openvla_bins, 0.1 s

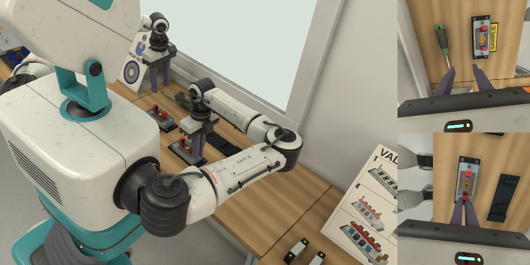R -4 71 1124, -6 75 66, 72 -43 54, 8. L -152 -183 1323, -5 75 66, -67 47 -58, 52. Base. Camera 844, 6 -75 -66

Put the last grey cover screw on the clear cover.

128 128 128 128 128 127 40 128 128 128 128 128 128 104 128 128 128
